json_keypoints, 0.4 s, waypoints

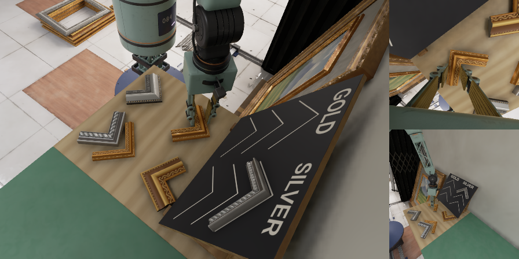R 580 -379 30, 0 0 -100, -67 -74 0, 39. Base. Camera 791 -793 687, -25 47 -85, 81 59 8
{"arm": {"points": [580.0, -378.2, 149.9, 599.5, -357.0, 29.8, 560.0, -400.3, 30.0]}, "base": [0.0, 0.0, 0.000]}

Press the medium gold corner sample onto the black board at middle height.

{"arm": {"points": [556.4, -366.2, 205.8, 575.8, -370.4, 87.0, 563.1, -386.5, 87.3]}, "base": [0.0, -0.2, 0.000]}
